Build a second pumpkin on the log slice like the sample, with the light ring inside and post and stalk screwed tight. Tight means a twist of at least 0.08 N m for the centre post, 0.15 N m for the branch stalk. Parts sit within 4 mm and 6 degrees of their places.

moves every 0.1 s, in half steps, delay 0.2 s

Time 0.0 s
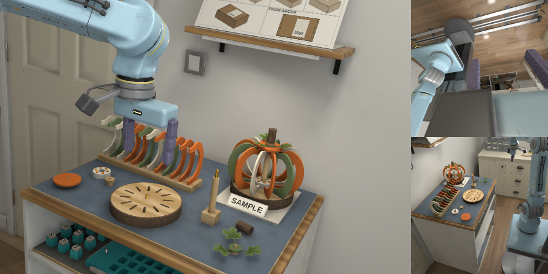C521 R475570413500600500588500453072e394512408

hold
R500496500
R500484500e500484500
R500468500e500466500
R500454500e500456500
R500446500e500456500
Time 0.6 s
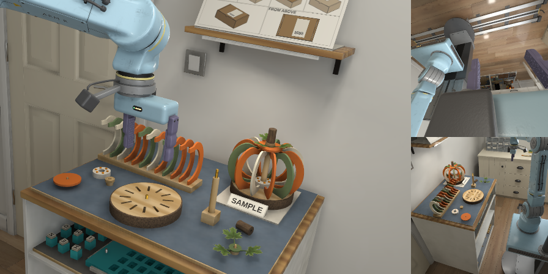C521 R475568413500600500588500453072e394511408

R500450500e500458500
R500460500e500460500
R500462500e500460500
R500460500e500460500
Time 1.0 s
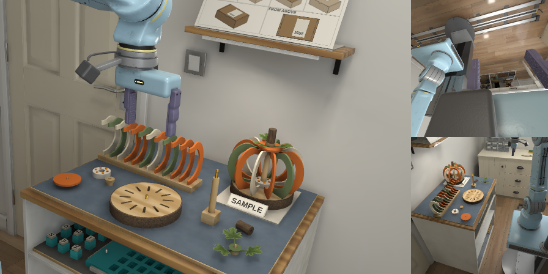C521 R475557413500600500588500453072e394501408

R500460500e500460500
R500464500e500460500
R500476500e502462501
hold
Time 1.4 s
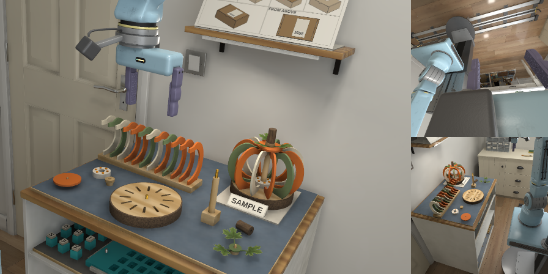C521 R475548413500600500588500453072e394492408

hold
hold
hold
hold
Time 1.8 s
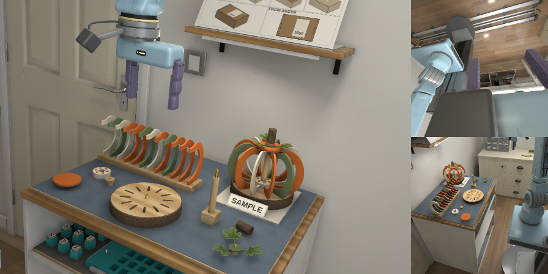C521 R475546413500600500588500453072e394487408

B500498500
B500488500
B500473500
B500460500
B500455500
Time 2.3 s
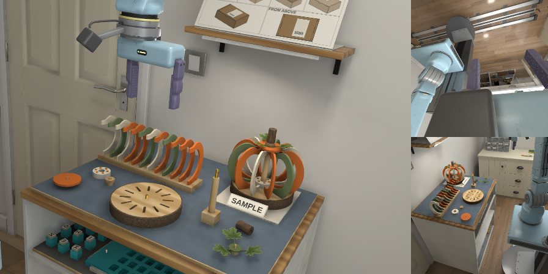C521 R476546412500600500588500453072e395488407

B500460500
B500473500
B500489500
hold
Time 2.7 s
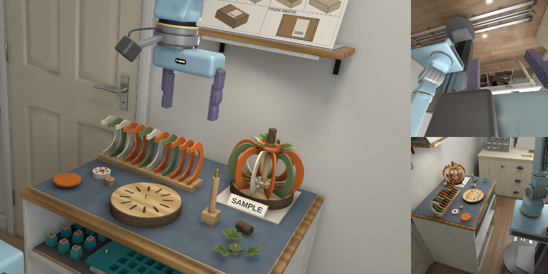C521 R494546403500600500588500453072e413488398

hold
hold
hold
hold
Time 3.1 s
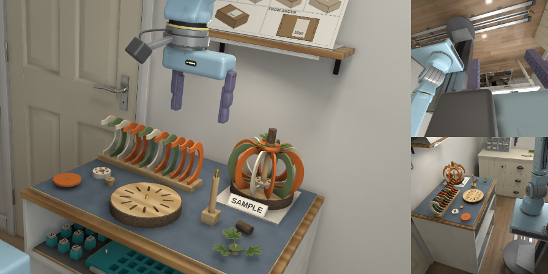C521 R494546402500600500588500453072e413488398

R495508511
R487518525500498500500
R475532550500494500500
R466544570500492500500
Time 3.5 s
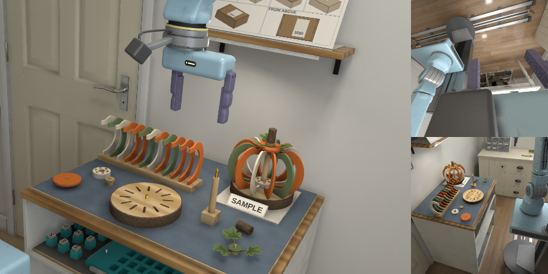C521 R494547403500600500588500453072e413488398

R457556586500490500500
R453560593500490500500
R451564599500490500500
R451564599500488500496
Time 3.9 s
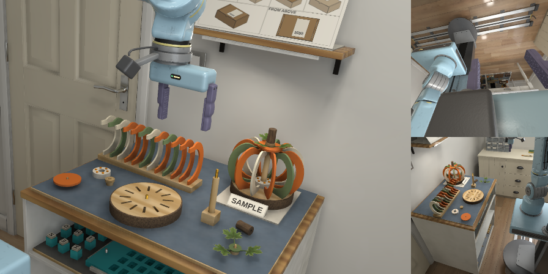C521 R487556417500600500591500458072e409487400

R450564596500488500500
R449566598500490500500
R450566600502490501500
R452564597502490501500
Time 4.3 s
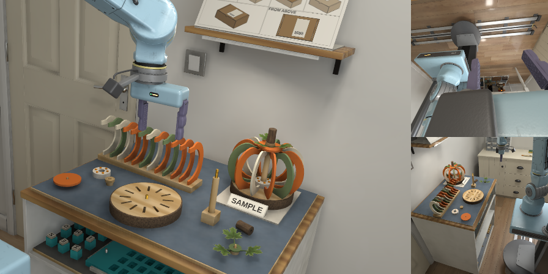C521 R476570438500600500594500466068e410487404

R452564597500490500500
R452564597500490500500
R452564597501488498500
R451564599503488499500
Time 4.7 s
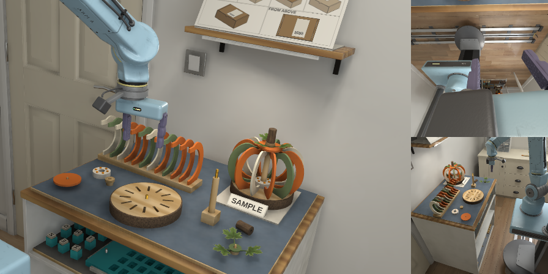C521 R465585459499600499596500473068e417489412

R451564599502490501500
R452564597500490500500e540538575
R450564596500490500500
R452564597502490501500
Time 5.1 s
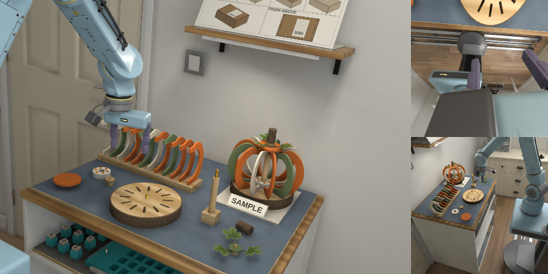C521 R454599481500600500598500482068e426495426

R452564597500490500500
R452566597500490500500
R452564597500490500500
R453564595502490501500
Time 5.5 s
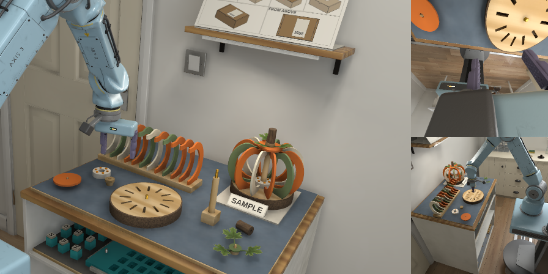C521 R442615505500600499600500490068e431509450

R452566597503488499500
R453564595501490498500
R455558589500490500500
R462552579500492500500
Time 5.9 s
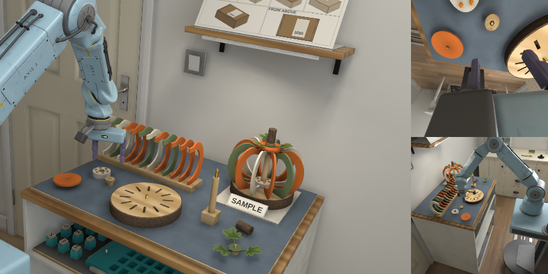C521 R432628523499600500600501498068e430520465

R473542554500494500500
R486532531
R496520514
R500512504
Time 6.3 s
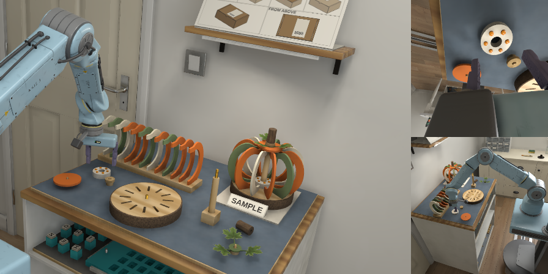C521 R424639540500600499600500504068e426535478

hold
hold
hold
R506512501503498499500
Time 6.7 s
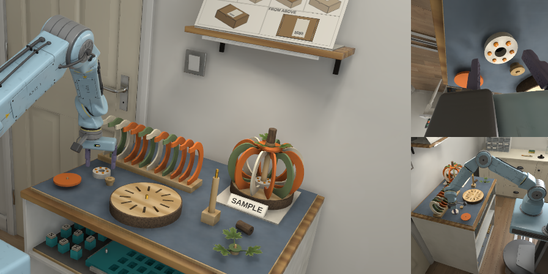C521 R423642542500600499600500504068e425538481

R510524502
R511530500
R509526500
R504516500
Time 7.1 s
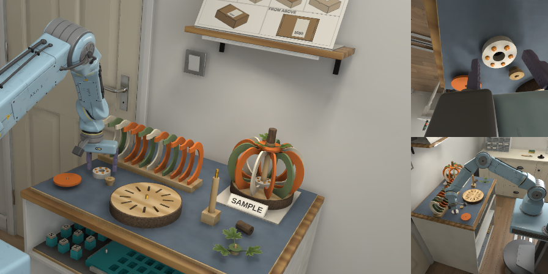C521 R424646542500600500600500505068e426539481

R502506501
hold
R500500500500500500482
hold
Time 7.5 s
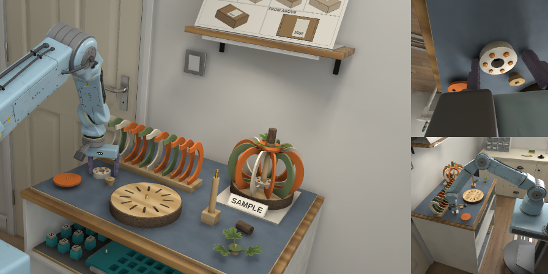C521 R425649542500600500600500505068e427542482

hold
hold
hold
R500500500500500500494
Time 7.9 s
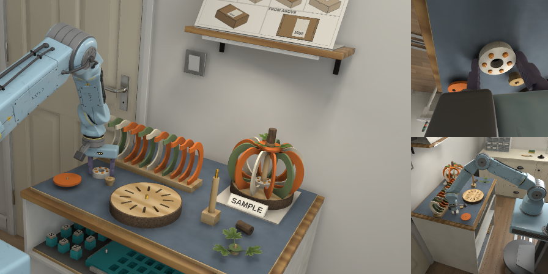C521 R425649542500600500600500505054e427542482

hold
hold
R501486498
R507470494
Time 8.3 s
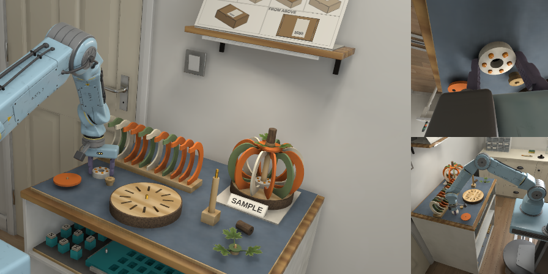C521 R425649542500600500600500505054e427542482

R522450479500506500500
R539438463500512500500
R559432443500514500500
R572436429500518500500
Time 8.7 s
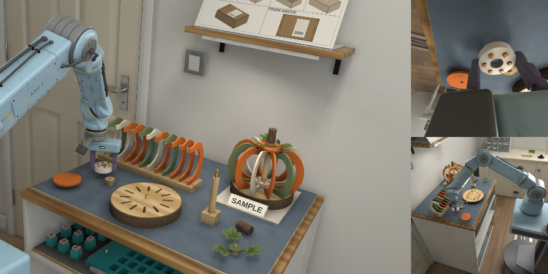C521 R429641539500600500600500502054e427537479

R582452421500522500500
R586472416498522499500e544462437
R586496416497522501500
R587514414499522502500
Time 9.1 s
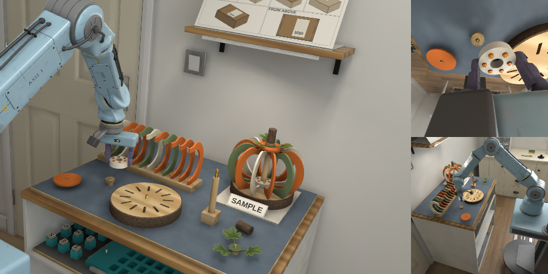C521 R445629523500600501599500487054e434523465

R579522424500520500500
R567526434498518499500
R548526452498514499500
R527524475500508500500
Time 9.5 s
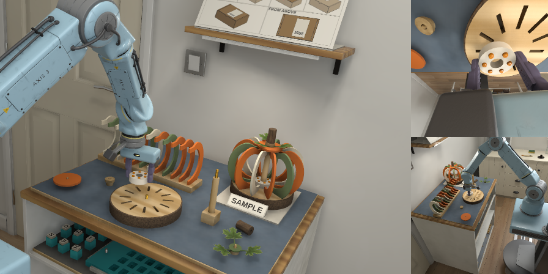C521 R463632506500600500596500472054e444520455

R511516490
R504510495
hold
hold
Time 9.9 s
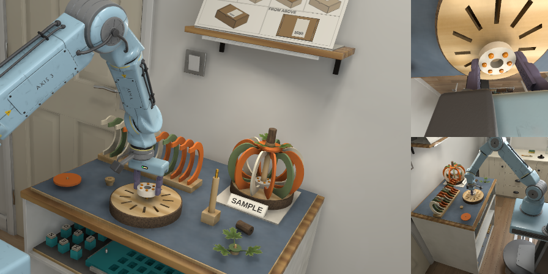C521 R468636501500600500594500467054e448522452

hold
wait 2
R499510502
R499518502
R500522500
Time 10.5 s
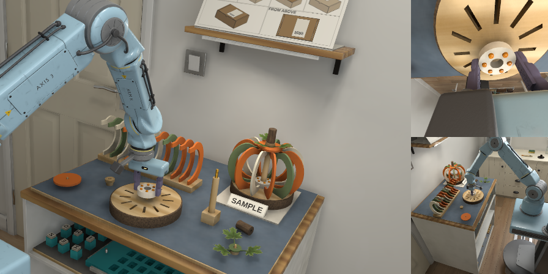C521 R468637501500600500594500467054e449523453

R500516500
R500508500
hold
R500502500
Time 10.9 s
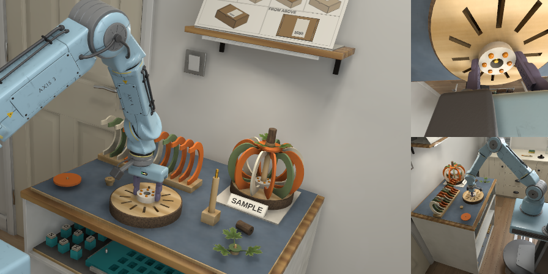C521 R468641501500600500594500467054e450525454

hold
hold
hold
hold
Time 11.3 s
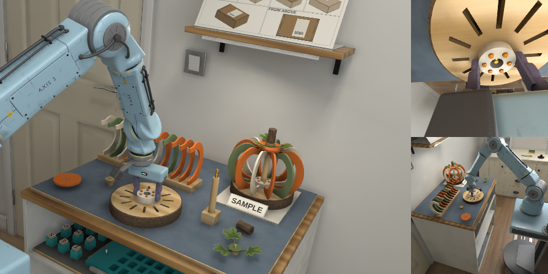C521 R468641501500600500594499467054e449525455

R500500500499500502510
R497500501
R497500501502500501500
R497498501
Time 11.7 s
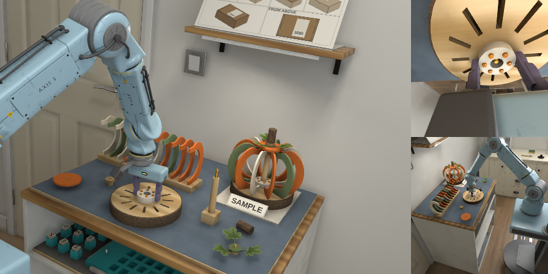C521 R468641501500600499594500467057e449525455

R497490501
R500482500500498500500
R512462497500488500500
R532442493500474500500
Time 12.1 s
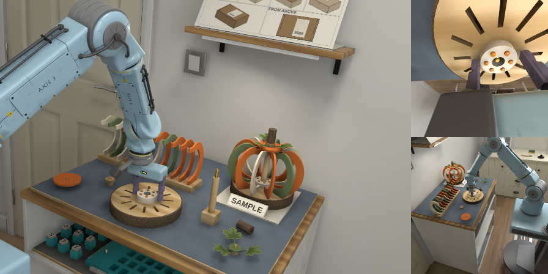C521 R467639501500600500594500467064e449525454

R557426486500456500500
R577418480500440500468
R583418476500434500500e538490431
R585418477500432500500e536494435
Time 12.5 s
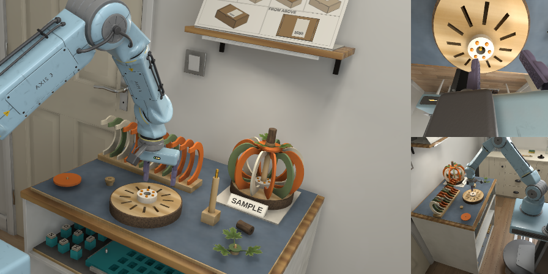C521 R476626499500600500600500492064e451520446

R582430478500432500500e532504449
R584446479500430500500
R587462478500430500500
R590480475500428500500
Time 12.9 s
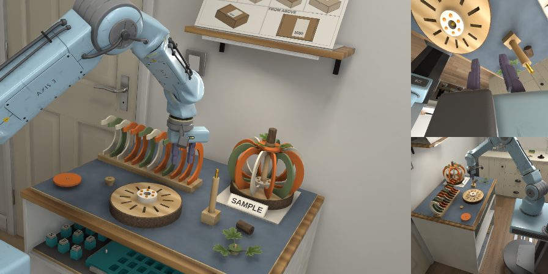C521 R495609494500600500591500542032e458518433

R586502475500428500500
R570522481500442500500
R549536489500460500500
R524542496500478500500
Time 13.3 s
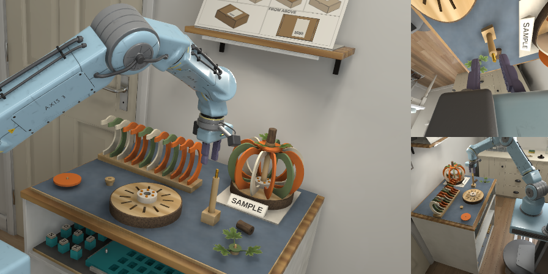C521 R514607489500600500558501582032e467526428

R508542497
R500528500
R498516499
hold
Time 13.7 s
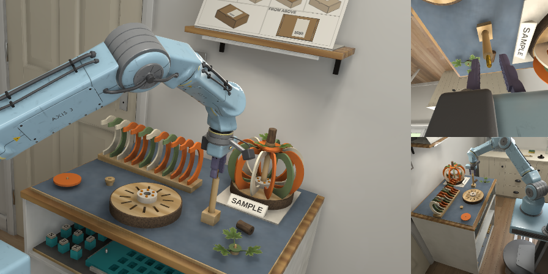C521 R518615488499600499546501589032e473533428

R500500500
hold
hold
R502514505
R505528509501502498500
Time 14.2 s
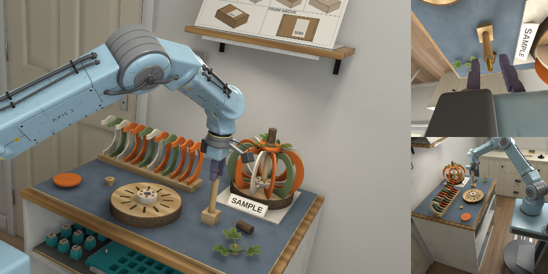C521 R518616488499600499546501589032e473534428

R505536509
R503532503
R502520501
hold
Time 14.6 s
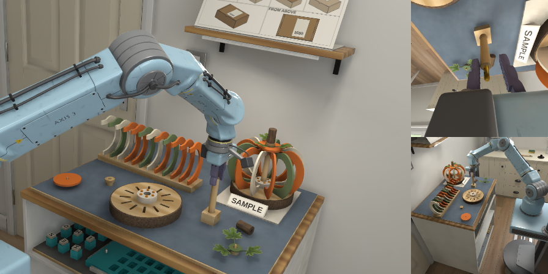C521 R519621489500600500547500589032e474536429

hold
R500500500500500500479
hold
hold
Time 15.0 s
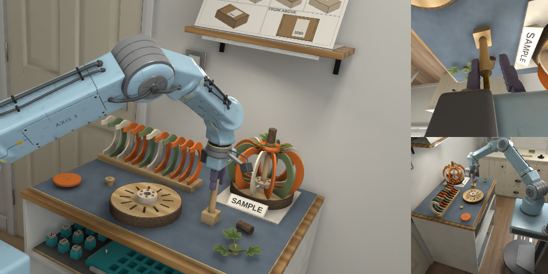C521 R519624489500600500547500589032e475538430

hold
hold
hold
R500500500500500500494
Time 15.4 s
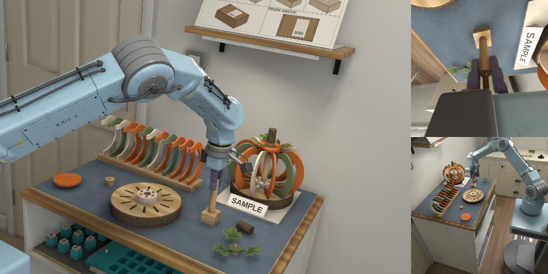C521 R519624489500600500547500589017e475538430

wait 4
R500486500
R500470500
R497452501500498500500
R490444502500492500500
R469452506500474500500
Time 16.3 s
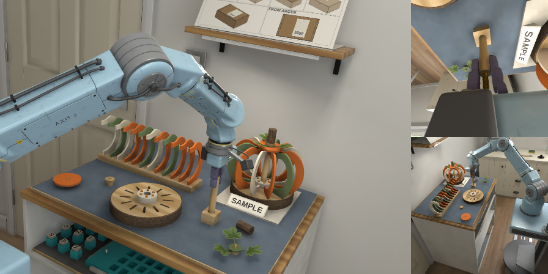C521 R519619489500600500546500589016e473535429

R442462511500452500500
R418468516500432500500e478460481
R400472518501418503500
R391482518501412503500
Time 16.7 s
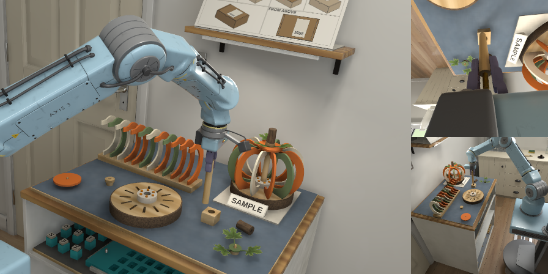C521 R512610491500600500528500596016e470529428

R390492520499410502500
R401502519499418502500
R421512515499434502500
R448518509499454502500
